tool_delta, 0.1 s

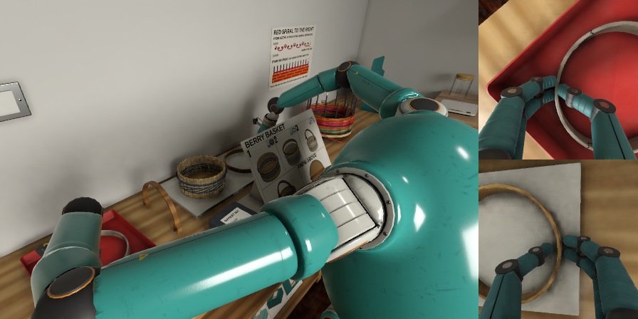R 88 574 1095, -28 95 12, 66 10 74, 15, tips 0 -17 145, 12 15 146, -12 15 146. L -394 585 406, -32 95 -2, -10 -1 99, 0, tips 0 6 142, 12 -9 145, -12 -10 145. Base. Camera 609, 0 50 87, 100 0 0

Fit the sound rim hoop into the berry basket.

R500500500500500500497t500504500i500497500m500497500 L500500501500500500501t500490495i500509497m500509497 B500500500
